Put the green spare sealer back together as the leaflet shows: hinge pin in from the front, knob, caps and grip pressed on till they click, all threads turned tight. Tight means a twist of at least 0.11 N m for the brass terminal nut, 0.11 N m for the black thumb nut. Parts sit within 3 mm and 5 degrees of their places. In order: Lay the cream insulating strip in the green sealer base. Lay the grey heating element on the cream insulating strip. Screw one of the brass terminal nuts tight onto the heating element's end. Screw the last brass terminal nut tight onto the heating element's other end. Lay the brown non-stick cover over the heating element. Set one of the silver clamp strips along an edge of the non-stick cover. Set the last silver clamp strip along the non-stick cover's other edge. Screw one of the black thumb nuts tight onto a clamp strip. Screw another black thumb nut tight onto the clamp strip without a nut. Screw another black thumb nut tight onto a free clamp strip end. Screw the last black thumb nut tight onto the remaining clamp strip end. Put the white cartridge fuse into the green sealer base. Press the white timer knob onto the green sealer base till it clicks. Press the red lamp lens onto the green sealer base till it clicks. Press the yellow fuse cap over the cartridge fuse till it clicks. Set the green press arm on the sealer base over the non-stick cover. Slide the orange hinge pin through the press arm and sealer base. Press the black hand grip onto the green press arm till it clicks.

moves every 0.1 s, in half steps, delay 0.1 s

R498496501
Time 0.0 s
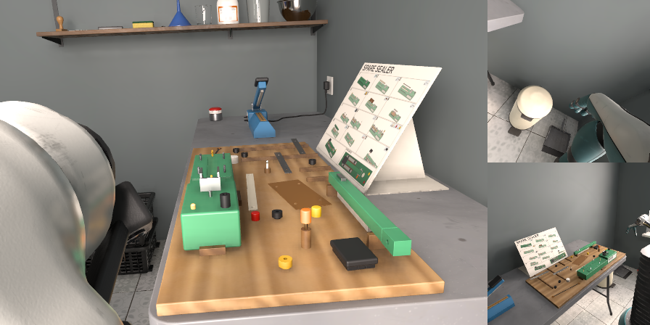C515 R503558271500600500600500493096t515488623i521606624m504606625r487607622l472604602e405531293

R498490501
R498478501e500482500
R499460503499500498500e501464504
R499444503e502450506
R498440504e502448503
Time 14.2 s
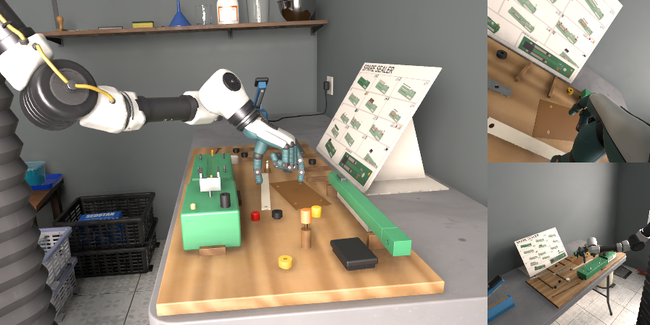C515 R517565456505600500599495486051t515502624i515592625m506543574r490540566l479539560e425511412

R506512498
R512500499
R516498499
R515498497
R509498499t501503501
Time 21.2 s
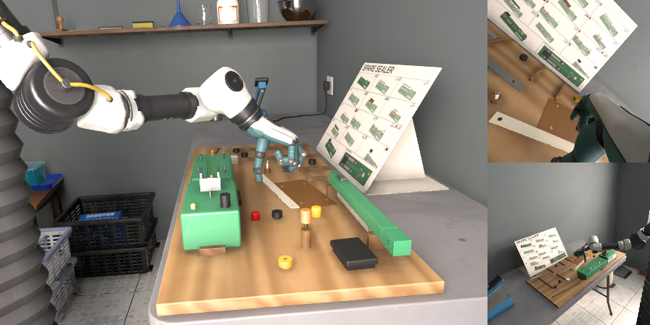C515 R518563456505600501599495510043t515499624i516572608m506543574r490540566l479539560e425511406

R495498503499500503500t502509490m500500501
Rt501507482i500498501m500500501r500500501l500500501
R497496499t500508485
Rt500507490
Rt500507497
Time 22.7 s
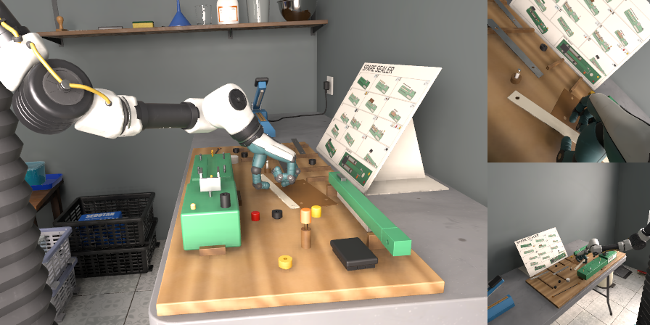C515 R515572457500600500597500525014t517526607i517568608m506543574r490540566l479539560e425511406

hold
Ri500501501
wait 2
Rt500505500i500496501
hold
Ri500496501
Ri500496501
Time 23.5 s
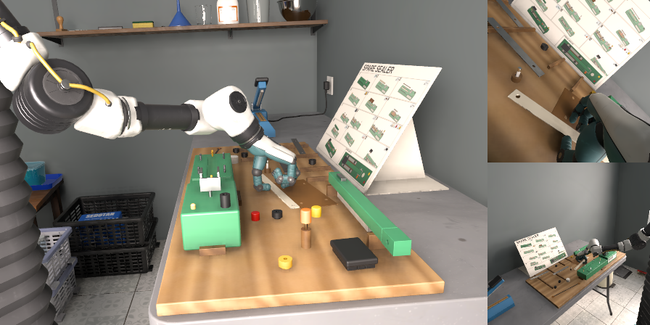C515 R515573457500600500597500526010t517529606i518565607m506543574r490540566l478539559e425511406

R497500499t500501500i500496501
Rt500498500i500499500r500500499
R497500499t501501498i501498498m500500498r500500498l501500499
Rt501508496i501492496m500500497r500500497l501500497
Rt502512496i502490496m500500497r500500497
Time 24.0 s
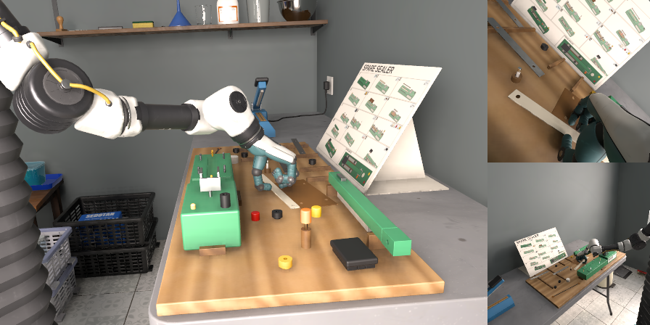C515 R515573457500600500597500526008t517530606i518562607m506543574r490540566l479539559e425511407

R497496499m500500497r500500497
Rt501511495i502490496m500500497r500500497l501500498
Rm500500497r500500497l501501498
Rt501510495m500500497r500500497l500500498
Ri501491496m500500497r500500497l500500498
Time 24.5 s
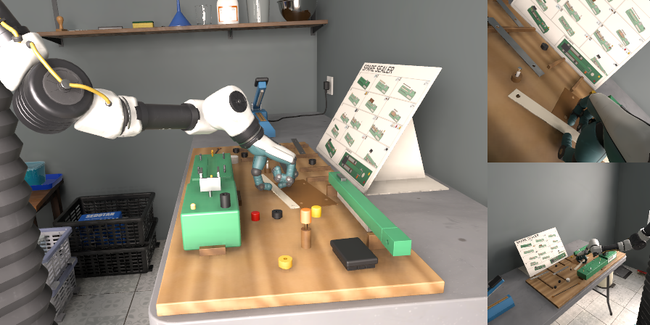C515 R515573457500600500597500525005t518532606i519560607m506544569r490540561l479539555e425511406

Rt501509496m500500497l500500498
Rt501508496i501492496m500500497r500501497l500501498
R498494501t501507496m500500497
R497486499m500501498l500501499
R498476501i501493497m500501498r499501499l500501499
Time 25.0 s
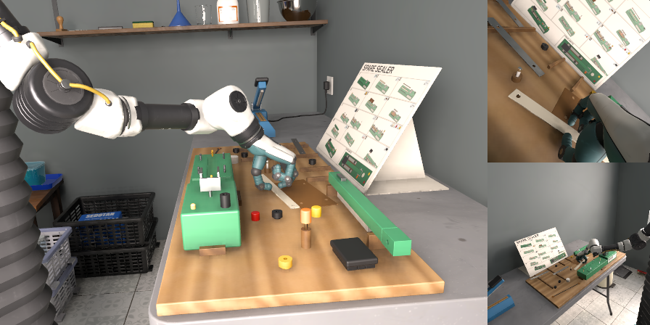C515 R515572457499600500597500526005t518532607i518560607m506544565r490541557l479540552e425511406

R498468501
R498474501m500501499r499502499l500501499
R497486499t500506497
hold
Rt499505497
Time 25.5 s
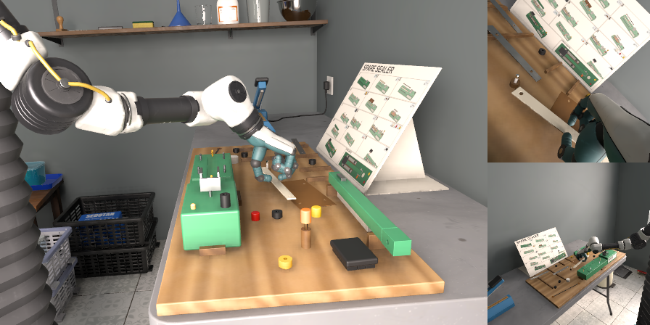C515 R515568457500600500597500525006t518532607i518561608m506545562r490542556l478542551e425511405

Ri501494497
R498488501
R497468499
R488450501500502500500
R467440506500506500500
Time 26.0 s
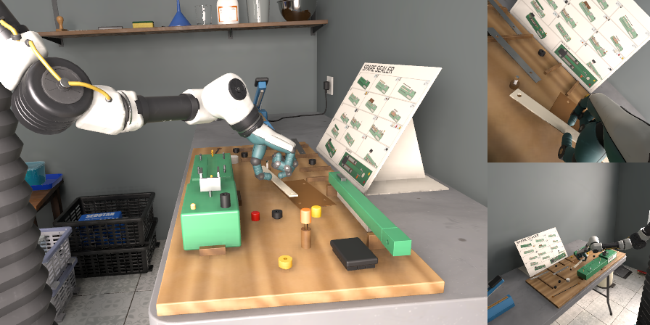C515 R515566457500600500597500525006t518532607i518561608m506545562r490543556l478542551e426511404

R438440512500512500500
R409446517500516500500
R392454519500516500500
R381460522500516500500
R392474519498516501500
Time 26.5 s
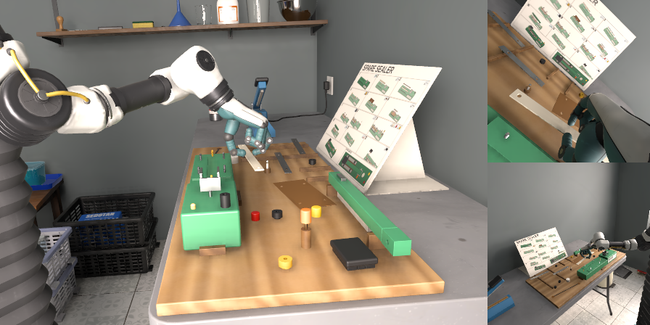C515 R499552459500600501599500516006t518532607i518561608m506545562r490543556l478542551e417515399

R418500515498514501500
R448518512498510501500
R475516505
R492504503
hold
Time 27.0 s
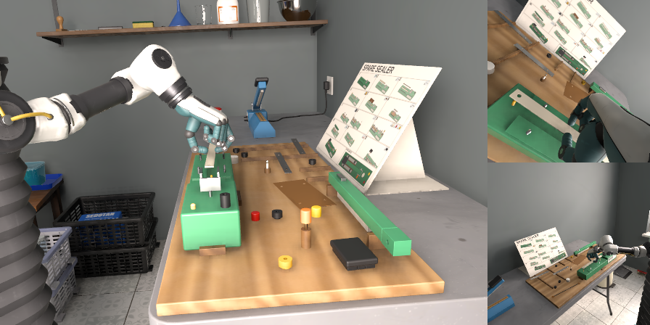C515 R481552462500600500600500506006t518532607i518561608m506545562r490543556l478542551e401520404

hold
hold
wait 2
R498498504
hold
R498498501t500504498
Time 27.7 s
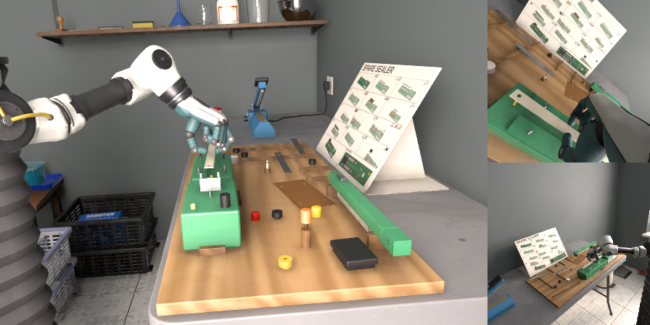C515 R481552463500600500600500506006t518532607i518561608m506545562r490543556l478542551e401520404

hold
hold
hold
R498500501
R498504501500496500500
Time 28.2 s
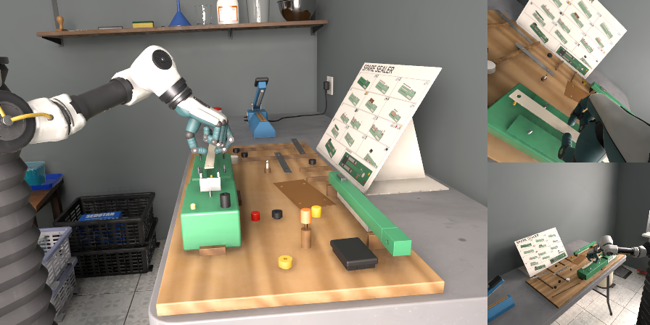C515 R481552463500600500600500506006t518532607i518560608m506545562r490543556l478542551e401520405

R498508501
R500510500501496502500
R500510500
R500510500
R498508501
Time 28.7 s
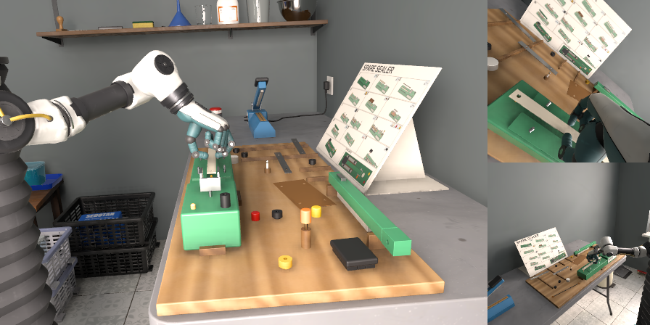C515 R481555463499600500600501508006t518532607i518560608m506545562r490543556l478542551e401520403

hold
hold
hold
hold
R498498501498500501500
R498500501497500502500
